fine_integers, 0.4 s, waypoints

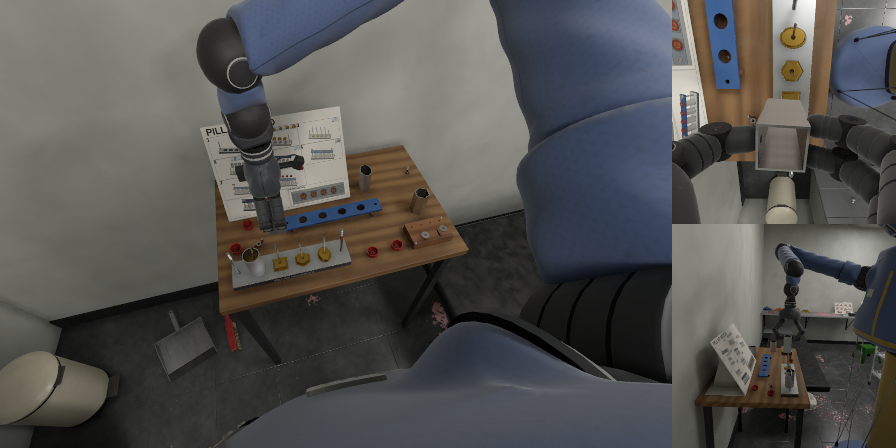R 583 -61 237, 1 0 -100, -98 18 -1, 36, tips 0 -31 158, 15 27 160, -15 27 160. Head -22 53. Camera 125 -33 783, 55 -22 -81, -38 -92 0
58277,-6132,23709,-20037,24149,-87,3577,0,-3125,15847,1517,2699,16018,-1517,2705,15970,-3905,9318

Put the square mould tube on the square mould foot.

56990,-3989,21140,-20600,23669,38,2137,0,-2267,15542,1517,1979,15749,-1517,1979,15710,-3903,9312
